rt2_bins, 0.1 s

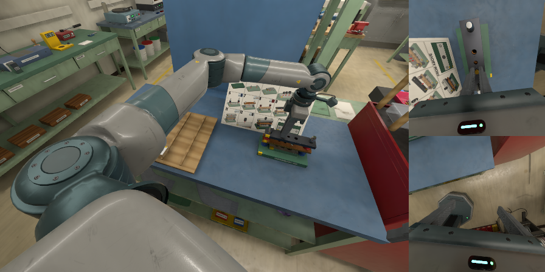R 439 -284 233, 0 0 -100, 0 -100 0, 128. L 694 106 125, 0 0 -100, -92 -38 0, 13. Base. Head 42 48. Camera 114 51 636, 49 45 -75, 67 -74 0

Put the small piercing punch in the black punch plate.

0 128 128 128 128 128 128 0 128 128 128 128 128 128 196 128 128 128 128 128
